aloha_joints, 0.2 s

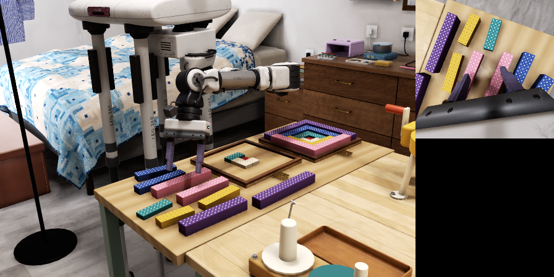R joints -8 98 80 111 96 78 -41, 583 -426 932, 19 -38 -90, -90 -44 0, 67. Torso joints 551. Camera 1337 -1129 1391, -64 68 -35, 74 68 -4
[-0.135, 1.703, 1.390, 1.937, 1.670, 1.354, -0.721, 0.61, 0.551]

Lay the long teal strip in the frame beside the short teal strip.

[-0.053, 1.679, 1.397, 1.811, 1.636, 1.321, -0.511, 0.61, 0.551]
